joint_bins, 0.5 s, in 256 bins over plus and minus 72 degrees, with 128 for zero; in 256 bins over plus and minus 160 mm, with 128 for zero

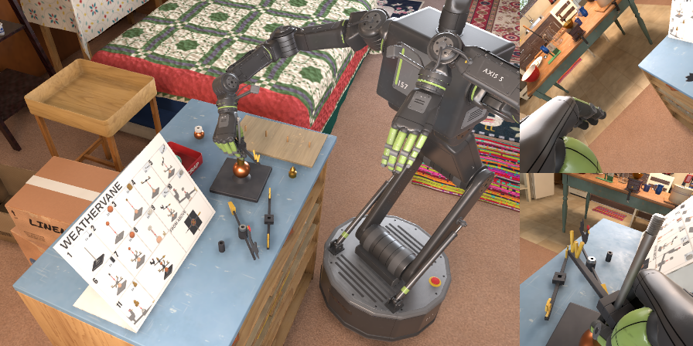R joints 47 60 -53 83 109 -54 -24, 509 -270 111, -16 39 -91, 82 56 10, 0, tips 22 42 122, 17 50 123, 6 45 63, -10 43 56, -22 41 51. L joints 125 49 -88 128 89 -102 94, 383 179 390, 0 0 -100, -95 -31 0, 96, tips 15 12 123, 21 -106 124, 4 -106 125, -13 -107 122, -28 -104 102. Torso joints 428. Base. Camera 1077 639 1059, -42 -59 -69, -81 58 -1

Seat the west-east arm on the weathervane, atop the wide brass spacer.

128 128 128 128 127 129 127 5 130 107 133 125 151 135 128 128 130 128 128 130 128 128 128 128 128 128 128 128 128 128 255 128 128 128 128 128 128 128 128 128 128 128 128 128 128 128 128 128 128 128
